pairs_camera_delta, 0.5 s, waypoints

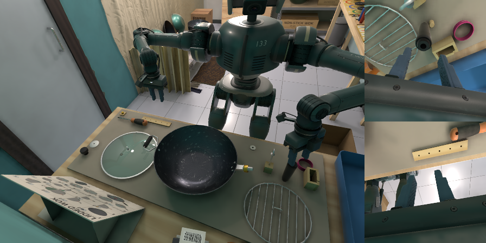R -118 -112 946, 10 71 69, -92 -20 33, 34. L 397 126 666, 17 79 59, 92 -34 20, 49. Base. Camera 748, -10 -71 -69

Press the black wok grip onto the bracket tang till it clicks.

L: position x=-1 y=+21 z=+13 rotation rx=+0.1 ry=+0.0 rz=-0.1 | base forward=+0 left=+0 turn_left=+0.0
